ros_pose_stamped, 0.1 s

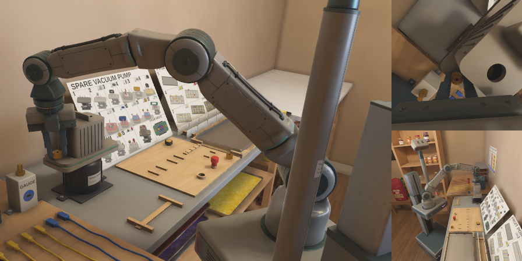R 428 511 151, 7 -9 -99, -11 -99 9, 24. Base. Camera -482 594 563, 82 -44 -35, -44 -89 9
pose: {position: {x: 0.4278, y: 0.5107, z: 0.1507}, orientation: {x: 0.997, y: -0.053, z: 0.037, w: 0.045}}
gripper: {position: 0.0245}
base: {forward: 0.0000, left: 0.0000, turn_left: 0.000}

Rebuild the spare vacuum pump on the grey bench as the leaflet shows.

pose: {position: {x: 0.4268, y: 0.5102, z: 0.1504}, orientation: {x: 0.951, y: -0.303, z: 0.050, w: 0.038}}
gripper: {position: 0.0002}
base: {forward: 0.0001, left: 0.0001, turn_left: 0.000}
